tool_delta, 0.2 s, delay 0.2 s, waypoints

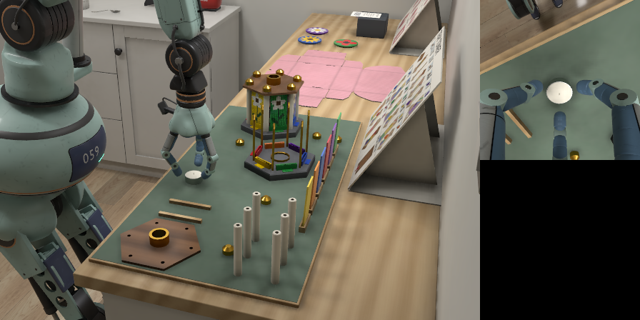R -99 592 1093, 0 100 0, 95 0 31, 51, tips 0 -34 147, 29 16 146, -29 16 146. Base. Camera 634, 0 46 89, 100 0 0

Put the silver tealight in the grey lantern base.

R500500514500500500499t500500500i500500500m500500500 B500500500
